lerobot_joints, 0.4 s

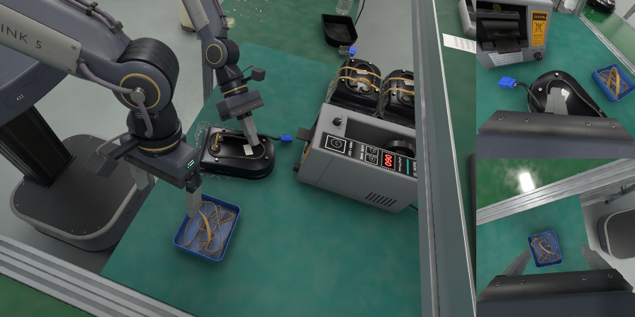R joints -10 56 -6 65 -30 63 -59, 621 -194 164, 7 -20 -98, -98 17 -10, 102. L joints 17 74 27 70 -25 4 -24, 710 64 57, 60 -49 -64, -49 -85 19, 0. Torso joints 527. Camera 779 -365 599, -13 55 -82, 94 33 7
{"right_j1.pos": -10.2, "right_j2.pos": 55.5, "right_j3.pos": -6.1, "right_j4.pos": 64.9, "right_j5.pos": -30.3, "right_j6.pos": 62.7, "right_j7.pos": -58.8, "right_grip.pos": 93, "left_j1.pos": 16.8, "left_j2.pos": 73.9, "left_j3.pos": 26.7, "left_j4.pos": 70.3, "left_j5.pos": -25.2, "left_j6.pos": 4.4, "left_j7.pos": -24.0, "left_grip.pos": 0, "t1.pos": 527.4}

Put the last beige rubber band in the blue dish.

{"right_j1.pos": -11.8, "right_j2.pos": 50.4, "right_j3.pos": -5.8, "right_j4.pos": 71.5, "right_j5.pos": -31.0, "right_j6.pos": 62.8, "right_j7.pos": -59.4, "right_grip.pos": 100, "left_j1.pos": 16.6, "left_j2.pos": 74.3, "left_j3.pos": 26.3, "left_j4.pos": 69.8, "left_j5.pos": -25.1, "left_j6.pos": 4.8, "left_j7.pos": -23.8, "left_grip.pos": 0, "t1.pos": 526.9}
